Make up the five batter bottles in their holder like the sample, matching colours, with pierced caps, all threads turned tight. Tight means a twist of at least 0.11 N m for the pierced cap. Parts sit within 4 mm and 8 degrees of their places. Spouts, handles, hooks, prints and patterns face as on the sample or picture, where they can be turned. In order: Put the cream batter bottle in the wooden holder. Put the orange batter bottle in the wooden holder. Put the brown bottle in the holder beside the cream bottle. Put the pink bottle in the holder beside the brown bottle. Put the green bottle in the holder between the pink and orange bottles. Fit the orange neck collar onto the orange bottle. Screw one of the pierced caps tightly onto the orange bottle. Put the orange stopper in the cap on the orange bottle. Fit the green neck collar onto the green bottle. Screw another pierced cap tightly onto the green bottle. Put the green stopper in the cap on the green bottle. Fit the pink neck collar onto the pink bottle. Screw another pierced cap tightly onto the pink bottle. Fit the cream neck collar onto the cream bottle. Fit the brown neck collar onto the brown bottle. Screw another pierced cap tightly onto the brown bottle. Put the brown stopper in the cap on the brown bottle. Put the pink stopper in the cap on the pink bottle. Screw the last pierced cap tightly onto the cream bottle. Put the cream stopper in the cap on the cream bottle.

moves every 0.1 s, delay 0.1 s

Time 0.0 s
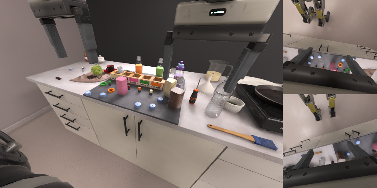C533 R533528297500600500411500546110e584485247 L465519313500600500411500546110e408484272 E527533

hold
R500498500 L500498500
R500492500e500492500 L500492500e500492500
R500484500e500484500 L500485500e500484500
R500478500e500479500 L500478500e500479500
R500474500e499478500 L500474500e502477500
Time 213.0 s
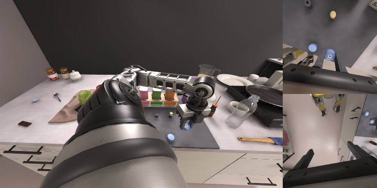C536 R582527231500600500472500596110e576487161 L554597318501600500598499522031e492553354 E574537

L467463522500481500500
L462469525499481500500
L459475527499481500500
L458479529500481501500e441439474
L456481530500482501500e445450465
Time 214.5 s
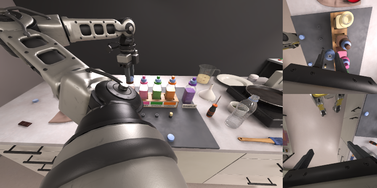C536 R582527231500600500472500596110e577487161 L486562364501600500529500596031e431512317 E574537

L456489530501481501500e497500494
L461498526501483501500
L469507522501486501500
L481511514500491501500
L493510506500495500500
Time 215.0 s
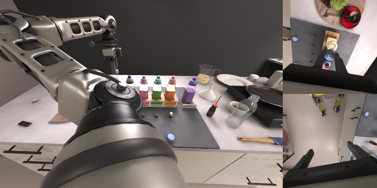C536 R582527231500600500472500596110e577487161 L468562377500600500501500600031e430513315 E574537

hold
L500502500
hold
hold
hold
L500505500
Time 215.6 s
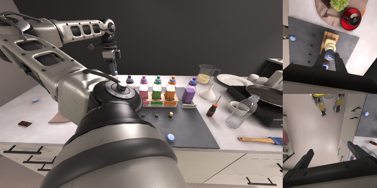C536 R582527231500600500472500596110e576487161 L468564377501600500499500600031e430513315 E574537

L500510501
L500513501
L500514501
L500514500
L500512500
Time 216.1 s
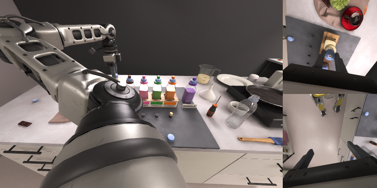C536 R582527231500600500472500596110e576487161 L467570378501600500499500600031e430515316 E574537

L500507500
hold
hold
L500501500500523500500e498508501
L500501500500546500500
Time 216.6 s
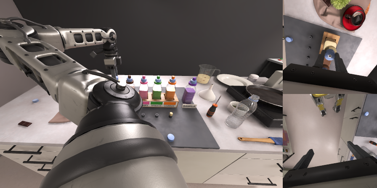C536 R582527231500600500472500596110e576487161 L467572378500600500503500600031e429516316 E574537

L500501500500555500500
L500501500500556500500e498512503
L500501500500557500500
L500501501500557500500
L500501500500556500500e499509502
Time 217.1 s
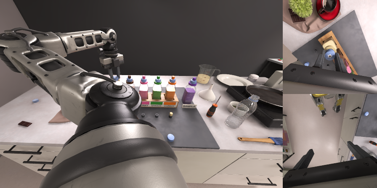C536 R582527231500600500472500596110e576487161 L468572378500600500587500550031e428522317 E574537

L500501500500556500500
L500501500500556500500
L500501500500556500500e500510503
L500501500500556500500
L500501501499556500500
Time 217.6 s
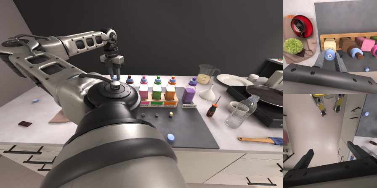C536 R582527231500600500472500596110e576487161 L468572378500600500587500451031e428526318 E574537

L500501501499556500500e500506502
L499501500500556500500
L499501500500556500500
L499501500500556500500e500506501
L500501501500556500500
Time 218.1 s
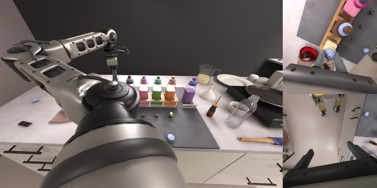C536 R582527231500600500472500596110e576488161 L468572378500600500501500400031e428529319 E574537

L500501501500556500500
L500501501500556500500e500505501
L500501500500556500500
L500501500501556500500e500506501
L500501501501556500500
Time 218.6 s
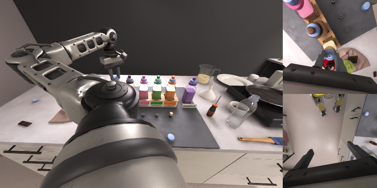C536 R582527231500600500472500596110e576487161 L468572378500600500414500448031e428531319 E574537

L500501501500556500500
L500501501500553500500e501504502
L500501501501537500500
L500501501501519500500
L500501501501507500500
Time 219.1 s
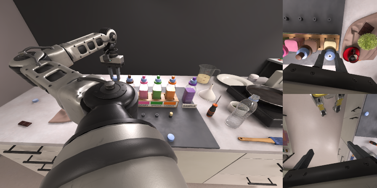C536 R582527231500600500472500596110e576487161 L467572378500600500405500530031e428532320 E574537

hold
hold
L500501501501500500513
hold
hold
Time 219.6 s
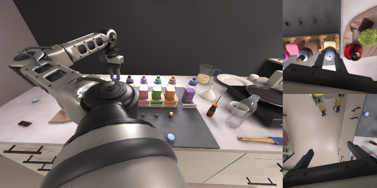C536 R582527231500600500472500596110e576487161 L467572378500600500406500534044e428532319 E574537

hold
L500499500500496500500
L500500500500477500500
L500500500500456500500e500498500
L500500499500446500500
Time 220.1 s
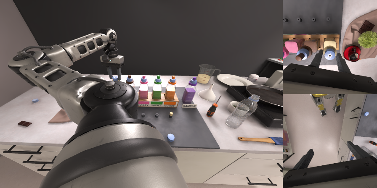C536 R582527231500600500472500596110e576487161 L467572378500600500401500511044e428532319 E574537

L500500500500444500500e500499500
L500500500500444500500
L500500500500444500500
L500500499500444500500e500495499
L500500500500444500500
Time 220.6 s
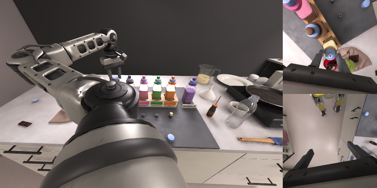C536 R582527231500600500472500596110e576488161 L467573378499600500440499420044e428530319 E574537

L500499500500444500500e501497501
L500499500500444500500
L500500500500444500500
L500500500500444500500e500495499
L500500500500444500500
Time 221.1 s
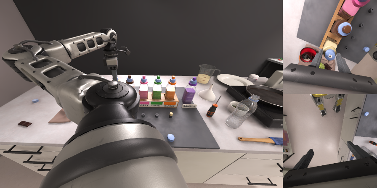C536 R582527231500600500472500596110e576487161 L468573378500600499538499408044e428527319 E574537

L500500500500444500500e500496499
L499500500500444500500
L500500500501444500500
L500500500500444500500e500494498
L500500500500444500500
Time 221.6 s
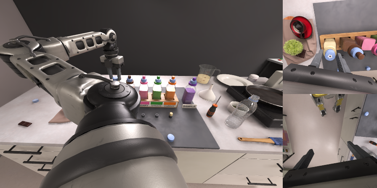C536 R582527231500600500472500596110e577487161 L467573378500600500599500487044e428524318 E574537

L500500500500444500500e501494499
L500500500500444500500
L500499500500444500500e502492500
L500499500500444500500
L500500500500444500500e502491499
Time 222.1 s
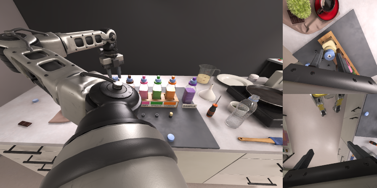C536 R582527231500600500472500596110e576487161 L467572378501600500562499579044e428519317 E574537

L500501500500444500500
L500500500500445500500e503491500
L500500500500450500500
L500500500500468500500
hold
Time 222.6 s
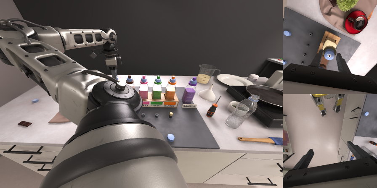C536 R582527231500600500472500596110e576487161 L467572378500600501470499596044e430514316 E574537

hold
hold
L500500500500500500483
hold
hold
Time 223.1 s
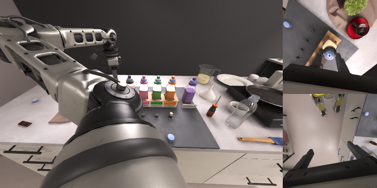C536 R582527231500600500472500596110e576487161 L468572378500600501466499594032e430514316 E574537

hold
L500500500500513500500
L500500500500535500495e498509502
L500500500500550500500
L500500500500555500500
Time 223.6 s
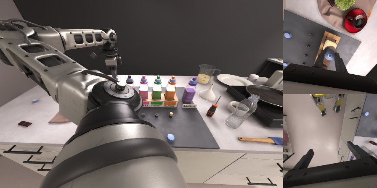C536 R582527231500600500472500596110e576487161 L468572378500600500509499600032e429517316 E574537

L500500500500556500500e498511502
L500500500500556500500
L500500500500556500500
L500500500500556500500e499510503
L500500500500556500500
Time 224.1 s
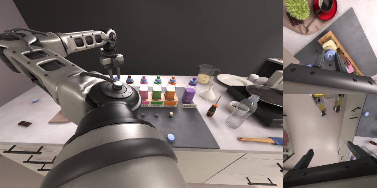C536 R582527231500600500472500596110e576487161 L468573378501600500591499542032e428522317 E574537

L500500500500556500500
L500500500500556500500e499508501
L500500500500556500500
L500500501500556500500
L500500501501556500500e500507502
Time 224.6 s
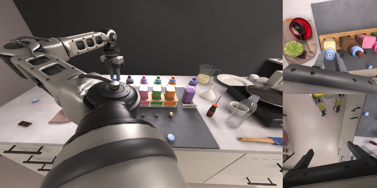C536 R582527231500600500472500596110e576487161 L468573378500600499582499443032e428526318 E574537

L500500500501556500500
L500500500500556500500e500508502
L499500500500556500500
L499500500500556500500
L500500500501556500500e500505501
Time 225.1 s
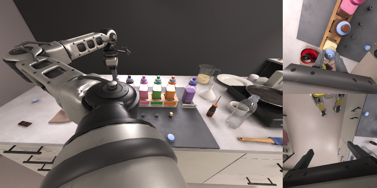C536 R582527231500600500472500596110e576487161 L467573378500600499493499400031e428529319 E574537

L500500500500556500500
L500500501500557500500
L500500501500557500500e500506501
L500500500500557500500
L501500500500557500500
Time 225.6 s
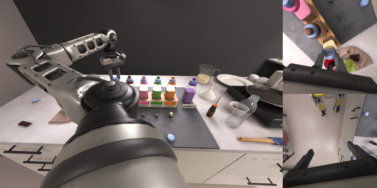C536 R582527231500600500472500596110e576487161 L467573378500600500411500455033e428532319 E574537

L500500500500554500500e501503502
L500500500500548500500
L500501499500534500500
L500501499500517501500
hold
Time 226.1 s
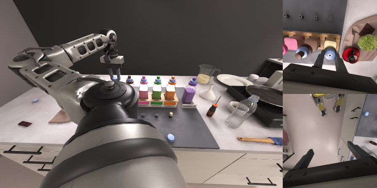C536 R582527231500600500472500596110e576487161 L468573378500600501403500523031e428533319 E574537

hold
L499500500499500500516
hold
L500500500500500500500
hold
L500499500
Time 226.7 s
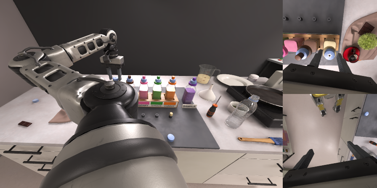C536 R582527231500600500472500596110e577487161 L467573378500600500403500524047e428533319 E574537

L501492500
L502483499500499500500
L511472496e503483502
L521467491500499500500e507480507
L535475486500499500500e509478508
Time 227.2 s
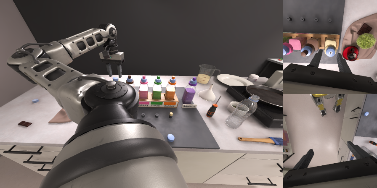C536 R582527231500600500472500596110e577487161 L471564376500600501403500523047e429527321 E574537

L545488482500499500500e511480510
L549500479500498500500e513487514
L550508479
L549512480
L549514480499499499500
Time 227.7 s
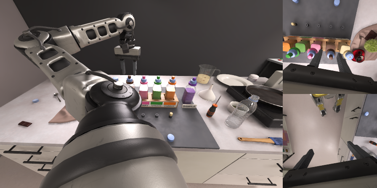C536 R582527231500600500472500596110e577487161 L495561366499600501402499521047e437521329 E574537

L549514479499498499500
L549514479500498500500
L548514480
L548515480500499500500
L547518480500498499500
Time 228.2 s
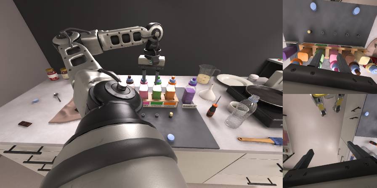C536 R582527231500600500472500596110e576487161 L521569355499600501402499518047e454524344 E574537

L545523481
L541530483500499499500
L535537486500498500500
L527544489
L520547492500499499500
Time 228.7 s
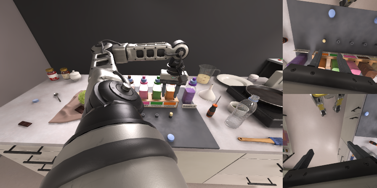C536 R582527231500600500472500596110e576487161 L543585346499600500401499515047e473535354 E574537

L511545495500499499500
L505539497
L502526499
L500514500
L500505500
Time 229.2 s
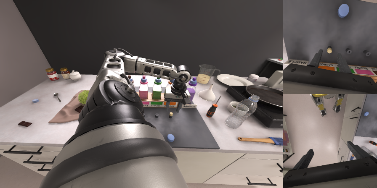C536 R582527231500600500472500596110e576487161 L548605344500600500401499514047e477539355 E574537

L500502500
hold
hold
hold
L500505500
L500511500
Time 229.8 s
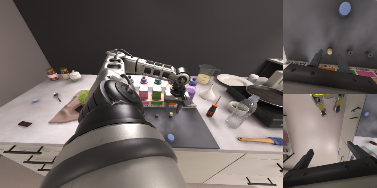C536 R582527231500600500472500596110e577487161 L548606344500600500401500514047e478539355 E574537

L500514500
L501512500
L500507501
L500502501
hold
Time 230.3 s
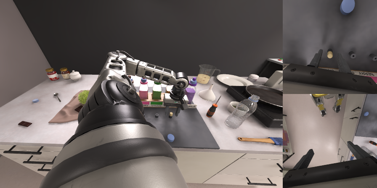C536 R582527231500600500472500596110e576487161 L548611344500600500401500514047e478541355 E574537

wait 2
L500500500500499500460
L500500500500499500460
L500500500500500500460
L500500500500501500484
L500499500
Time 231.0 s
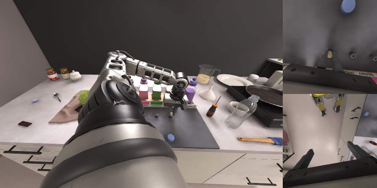C536 R582527231500600500472500596110e576487161 L548611344500600500401500513015e478541355 E574537

L500492500
L500483500500499500500
L498470501500498500500
L495459502500497500500
L488454505500496500500
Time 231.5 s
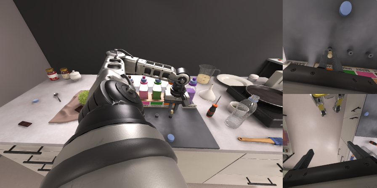C536 R582527231500600500472500596110e576487161 L547601344500600500401500512015e476537354 E574537

L480454508500495501500
L472458511500495500500e471482490
L466464514499495500500e464480485
L460471516499495500500e461478480
L457476518500496501500e462479477
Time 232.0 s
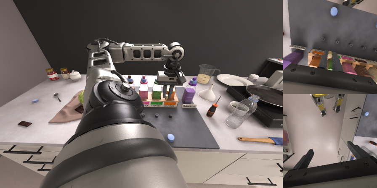C536 R582527231500600500472500596110e576487161 L533579350500600500400500503015e459526347 E574537

L456480519500496501500e462482474
L454482519500495501500e465485472
L454482519500495500500e468489471
L454483519500495500500
L454483519500495501500
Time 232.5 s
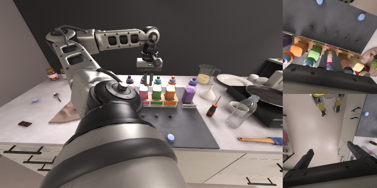C536 R582527231500600500472500596110e577487161 L509568360500600500400500494015e441519332 E574537

L454483520500495501500
L454483520500495500500
L454484519501495500500
L453487519501495501500
L454491519500495501500
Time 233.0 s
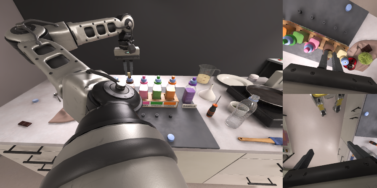C536 R582527231500600500472500596110e576487161 L484559370500600500401500485015e432517321 E574537

L460500517500496501500
L469508513500497500500
L482510508500498500500
L494509503
L499505501
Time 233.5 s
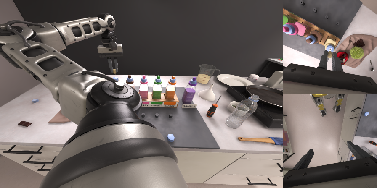C536 R582527231500600500472500596110e577487161 L468561377500600500402500479015e429518317 E574537

L500502500
hold
hold
hold
L501504500e499505501
L501508500
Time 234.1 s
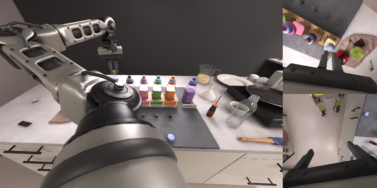C536 R582527231500600500472500596110e576487161 L467562377500600500402500479015e429519318 E574537

L500510500
L500510500
L500510500
L500512500
L500513500
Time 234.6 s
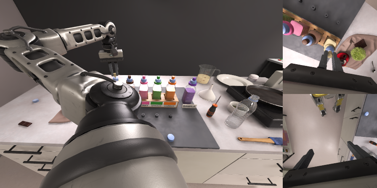C536 R582527231500600500472500596110e576487161 L468567378500600500402500479015e429521318 E574537

L500511500
L500508500
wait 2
L500508500
L500509500
L500507500
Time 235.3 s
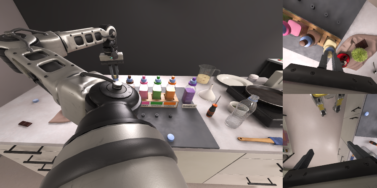C536 R582527231500600500472500596110e576488161 L468569378500600501402500479015e428521318 E574537

L500505501
L500501500
L500498500
L500499500
L500501500
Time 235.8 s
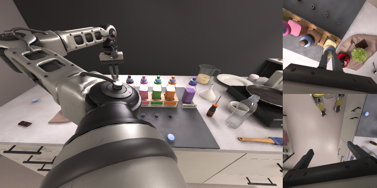C536 R582527231500600500472500596110e576487160 L468569377500600500402500479015e429521317 E574537

hold
hold
hold
L500501500500499500535
hold
hold
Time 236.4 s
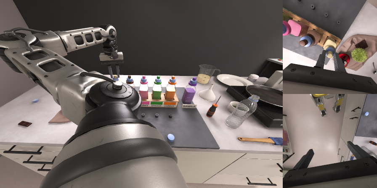C536 R582527231500600500472500596110e576487161 L468569377500600500402500478051e428521317 E574537

hold
L500497500
L500491500
L500482500
L500471499
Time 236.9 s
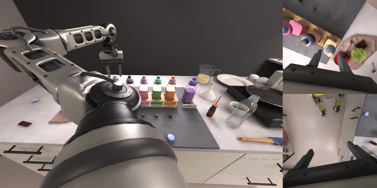C536 R582527231500600500472500596110e576487161 L468565377500600500402500478050e429519317 E574537

L500465493
L499463484e498491491
L499469474e494494485
L499479467
L499488468e490504481
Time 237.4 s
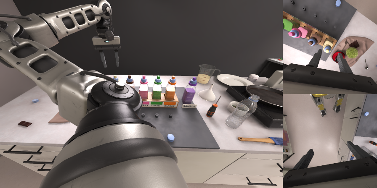C536 R582527231500600500472500596110e576487161 L467549367500600500402500478050e427515311 E574537

L499494475e492511489
L500497486e495512496
L500499495
L500500499
hold
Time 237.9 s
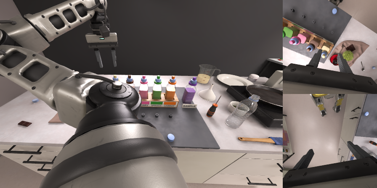C536 R582527231500600500472500596110e576487161 L467546360500600500402500478050e425518308 E574537

hold
hold
hold
hold
hold
